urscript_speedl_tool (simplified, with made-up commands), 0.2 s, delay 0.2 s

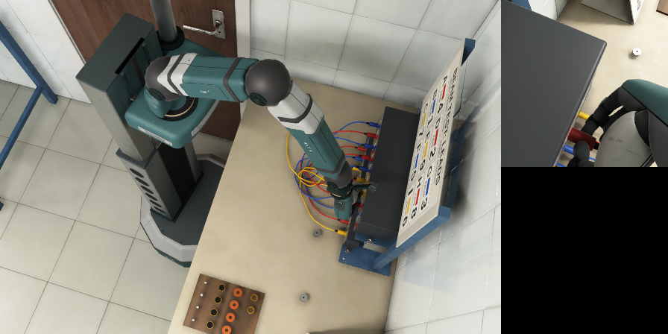R 310 1379 445, 52 75 41, -28 60 -75, 1, tips 17 35 105, 18 57 108, 7 45 63. Base. Camera 2420, 0 93 38, 100 1 0

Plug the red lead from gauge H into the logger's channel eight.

speedl(in_tool([-0.017, -0.009, -0.044, -0.02, 0.01, 0.00]), a=5)
rq_move(241)
set_thumb([0.001, -0.014, 0.009])
set_index([-0.001, 0.010, -0.001])
set_middle([0.000, 0.000, 0.000])
set_base([0.000, 0.000, 0.00])
